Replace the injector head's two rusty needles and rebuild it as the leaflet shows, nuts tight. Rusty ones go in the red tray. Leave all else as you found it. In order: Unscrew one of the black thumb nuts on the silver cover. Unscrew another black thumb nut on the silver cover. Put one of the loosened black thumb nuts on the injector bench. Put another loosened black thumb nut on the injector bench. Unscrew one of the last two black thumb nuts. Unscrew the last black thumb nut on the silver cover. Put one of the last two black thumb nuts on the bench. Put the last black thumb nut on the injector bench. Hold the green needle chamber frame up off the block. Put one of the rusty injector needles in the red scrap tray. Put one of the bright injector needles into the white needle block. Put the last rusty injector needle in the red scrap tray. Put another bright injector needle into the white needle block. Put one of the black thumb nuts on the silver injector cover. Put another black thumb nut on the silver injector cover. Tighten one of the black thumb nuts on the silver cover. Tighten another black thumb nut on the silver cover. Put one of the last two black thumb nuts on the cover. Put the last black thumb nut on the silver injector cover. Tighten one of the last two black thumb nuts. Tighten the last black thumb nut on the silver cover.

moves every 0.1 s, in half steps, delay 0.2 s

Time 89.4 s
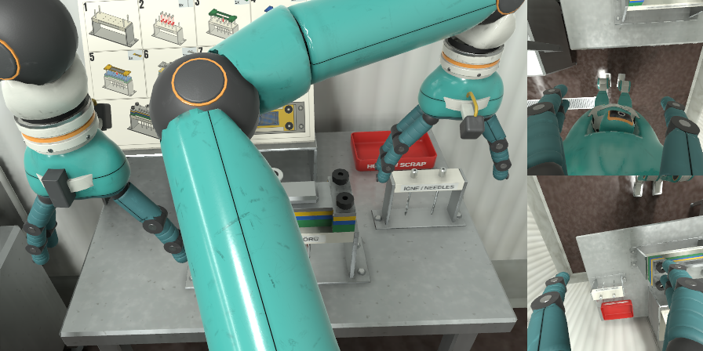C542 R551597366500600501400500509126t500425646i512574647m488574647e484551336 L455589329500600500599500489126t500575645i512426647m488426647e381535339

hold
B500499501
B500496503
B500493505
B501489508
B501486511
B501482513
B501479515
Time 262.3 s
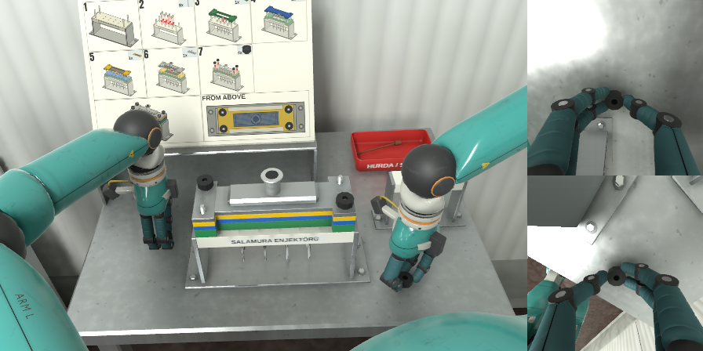C542 R549656369500600501569500572017t500483645i512516646m488518646e618569380 L446656398500600500496500600016t500517645i512484646m488484647e420585328

R501380498500418500500t500516494i500489496m500487496e526454467 L500384497500422500500t500484493i500512496m500514495
R500380500500416500500t500518493i500487495m500485495e520458470 L500380500500422500500t500482492i500513495m500516494
R497386503498416499500t500519491i500485494m500484494e512464476 L503386500498422499500t500480491i500515494m500517493
R492394509498416499500t500520491m500483494 L508394494498420499500t500479490i500516494m500518492e515442495
R475422520500416500500 L521420481499418502500e512450489
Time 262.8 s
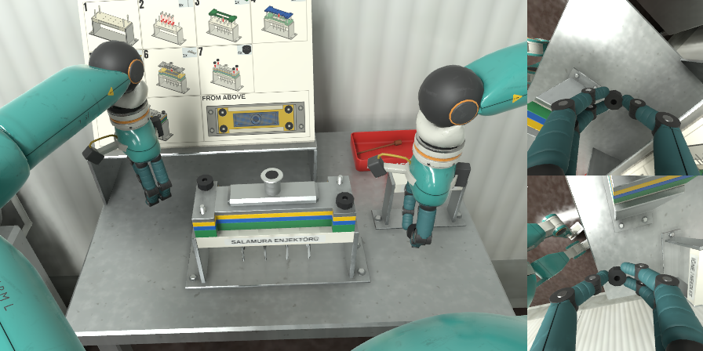C542 R549624369500600501501499600016t500484645i512516646m488518646e624557371 L446625397500600501431500573015t500517645i512484646m488485647e422569326

R456452536500414500500t500519491 L539446467500416500500e501458483
R437484552500414497500 L556482453498414499500e494470479
R426500563501414498500 L569498443500414500500
R423506563502416501500 L573502442500416500500
R429510558502422501500 L569508443498422499500
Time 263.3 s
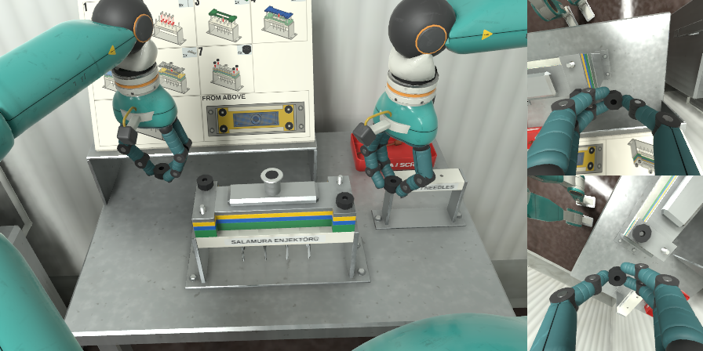C542 R536612380500600500428500570016t500484645i512516646m488518646e611555377 L458613387499600501400499502015t500516645i512484646m488485647e422558321

R447506544502440501500 L552506458498440499500
R467504530502462501500 L533504473498462499500
R486502514502482501500 L516502487498482499500
L505500497501494498500t500485494i500511496m500513495
Lt500486494
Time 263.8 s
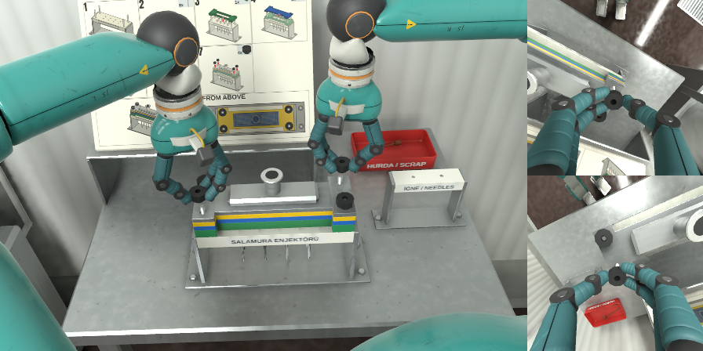C542 R524614390500600500404500529016t500484645i512516646m488518646e599559383 L470614376500600500410499456015t500516645i512484646m488485647e422555319

hold
hold
R500502500 L500502500
R498506499 L500506500
R500510497e498496499 L500510500
R500512497 L500512500
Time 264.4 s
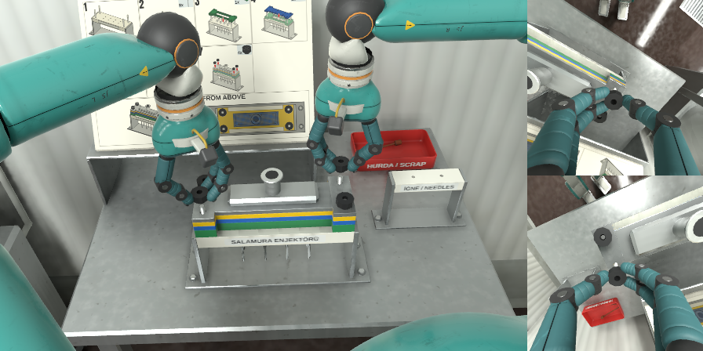C542 R524614390500600500404500529016t500484645i512516646m488518646e599559383 L470614377500600500411500455016t500517645i512484646m488485647e422555319

R500512497 L500512500
R501514498 L500514500
R500510500 L500512500
R500508500 L500508500
hold
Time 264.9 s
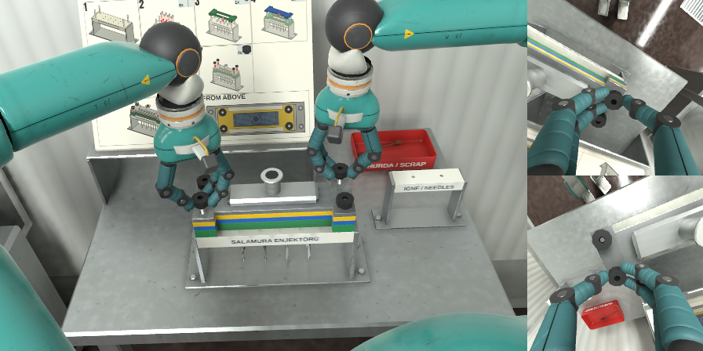C542 R524617390500600500404500529016t500484645i512516646m488518646e599560383 L470618377500600500411500455016t500517645i512484646m488485647e421556319

hold
hold
R500506506
R501504508
R499502504t500518492m500482493
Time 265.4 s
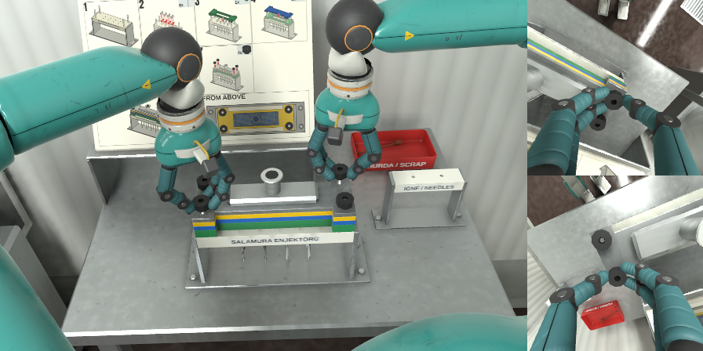C542 R524618390500600501404499529016t500484645i512516646m488518646e599560383 L470619376500600500411500455016t500517645i512484646m488485647e421557320

R494498500
R494498498
R494498495
R495498493
R498498493
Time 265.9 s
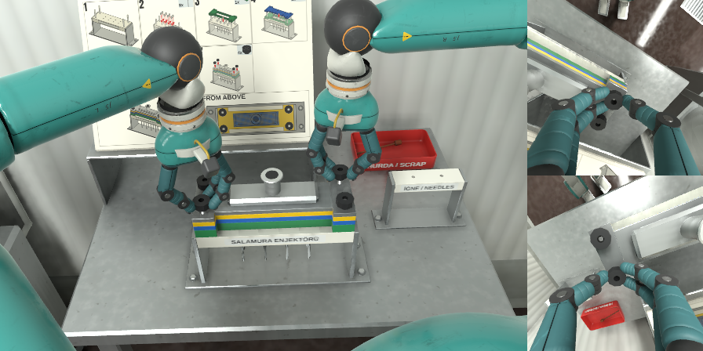C542 R524618390500600500404500529016t500483645i512515646m488518646e598560383 L470618377500600500411500455016t500517645i512484646m488485647e421556319

R501498493
R505498494
R505498497
R506500500
R504500501
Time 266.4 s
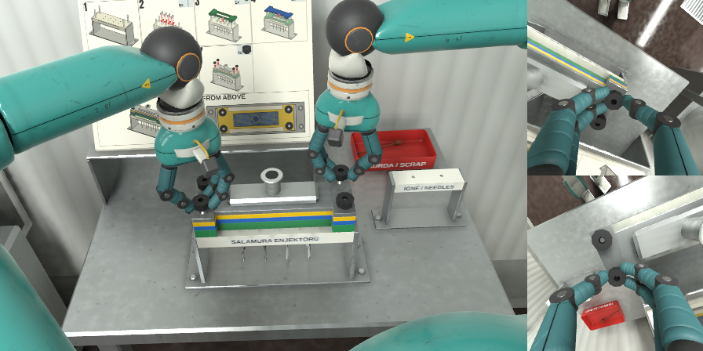C542 R524618390500600501404499529016t500484645i512515646m488518646e599560383 L470619377500600500411500455016t500517645i512484646m488485647e421556319

R502498504
R500500506
R497500503
hold
R498500499
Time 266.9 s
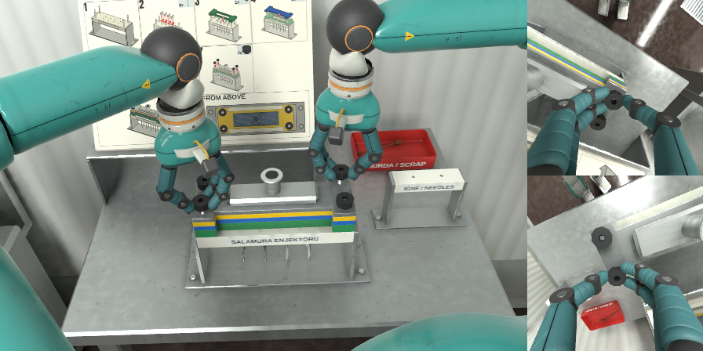C542 R524618390500600500404500529016t500484645i512515646m488518646e599560383 L470618376500600500411500455016t500517645i512484646m488485647e421556319

R500502497
R500502497
hold
hold
R498504499 L500504500
R498506499500508500500 L500506500500508500500
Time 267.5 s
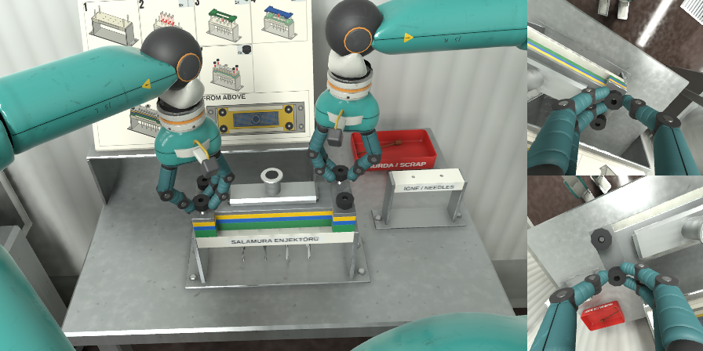C542 R524618390500600500404500529016t500484645i512515646m488518646e599560383 L470618377500600500411500455016t500517645i512484646m488485647e421556319

R498504499500548500500 L500506500499548502500
R498502499500592500500e498482493 L500502500500592500500
R497500497498612499500 L500502503500612500500t500484493
R497500497497616500500 L500502503500616500500t500482492i500513495m500515494e499514507
R498500499499616502500 L502502501499618502500t500480491i500514495m500517494
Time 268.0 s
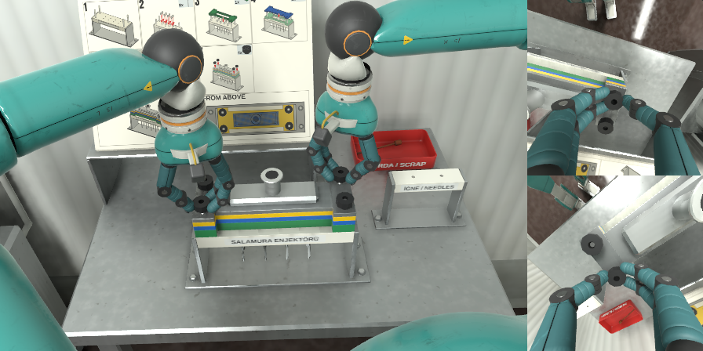C542 R524619390500600501427499569016t500484645i512515646m488518646e598558383 L470619377500600500400500500016t500517645i512484646m488485647e421560320

R498500499500616500500e497480492 L502502501500616500500t500479490i500515494m500517493
R498500499498616499500 L502502501500616500500
R498500499498616499500 L500502500500616500500
R498500499500618500500e495480490 L500502500500616500500
R498500499499616502500 L501502498500616500500e499512504
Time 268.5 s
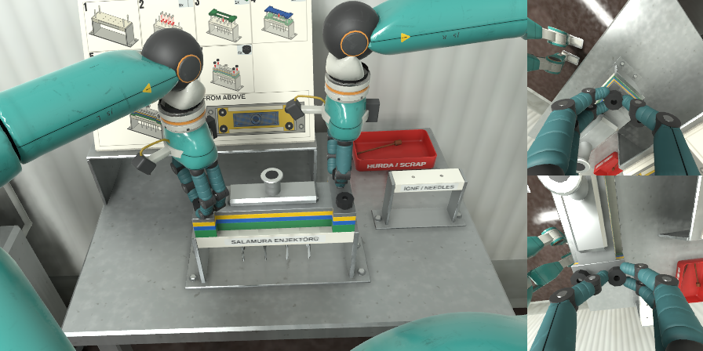C542 R523619390500600500529500596016t500484645i512515646m488518646e597554381 L470619377500600500455500589015t500517645i512484646m488485647e420564322

R500500500499616502500 L501502498500616500500
R500500500497616500500e495480490 L501502498500616500500
R498500499498616499500 L501502498500616500500
R500500497498616499500 L501502498500616500500
R501500498500616500500e495478488 L501502498500616500500
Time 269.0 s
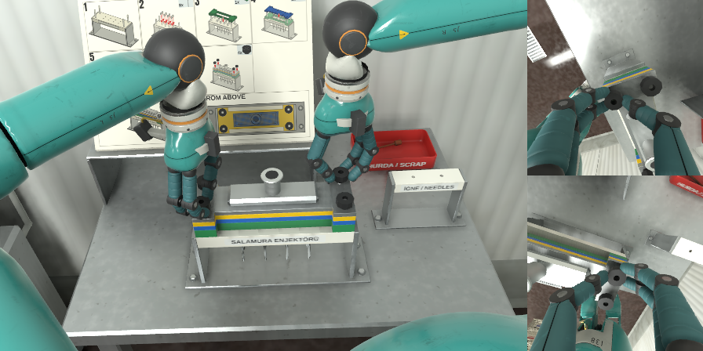C542 R523619391500600500598500517016t500484645i512515646m488518646e596548378 L471619377500600500559500580015t500517645i512484646m488485647e419568323

R500500497500616500500 L501502498501616498500
R500500497500616500500 L500502497501618498500e497508500
R500500497497616500500e493474484 L498502499500616500500
R501500496499616502500 L498502499500616500500
R500500494500616500500 L498502499500616500500
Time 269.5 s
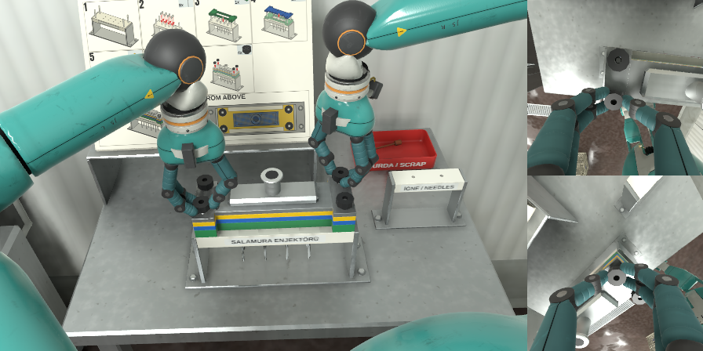C542 R524619391500600501560500420016t500483645i512515646m488517646e594542375 L471619377500600500599500483015t500517645i512484646m488485647e419571324

R498500496498614499500 L498502499500614500500
R498500496498612499500t500520491i500487495m500484493 L498502499498612499500
R498500496500612500500e495488490 L498502499498612499500
R498500496499610502500e503500500 L500502500500612500500
R498500496499610502500 L500502500500610500500
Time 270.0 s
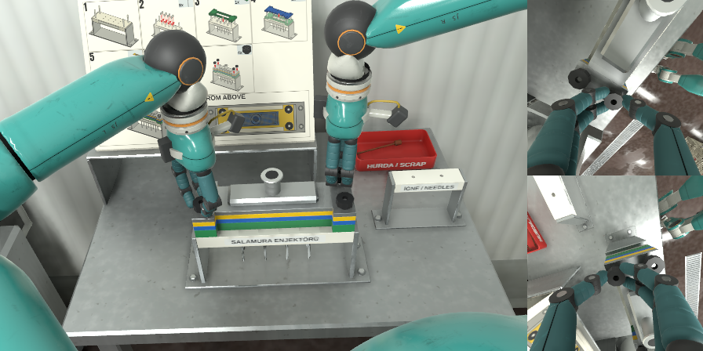C542 R524619391500600501457501410016t500483645i512514646m488517646e592537371 L471619376500600500531500405015t500517645i512484646m488485647e418575325

R497500495498612499500t500517493i500490496m500486495 L499502502498612499500t500482492i500513495m500515494
R497500495498578499500t500507497i500496498m500494498 L500502500498578499500t500492497i500505498m500506498
R497500497499532502500t500499500i500501500m500501500e502504501 L500502500500532500500t500501500i500499500m500499500e498496499
Rt500498500i500502500m500502500 Lt500502500i500498500m500498500
R500500497500500500500t500498500i500503500m500503500 Lt500503500i500497500m500497500
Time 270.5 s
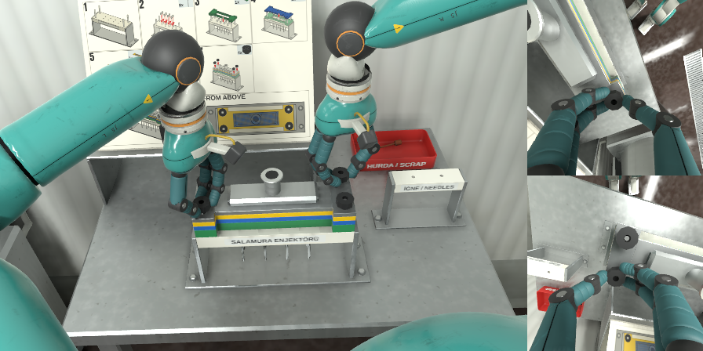C542 R524619390500600501403500475017t500481645i512514646m488517646e591535370 L470619377500600500448500415016t500517645i512484646m488484647e418577325

Rt500497500i500504500m500504500 Lt500503500i500496500m500496500
Rt500496499i500506500m500505500 Lt500506500i500494500m500493500
Rt500497500i500506501m500503501 Lt500504500
R500500500500496500500 L500500500500498500500m500496500
R499500502500462500500e514526520 L500500500500462500500m500499500
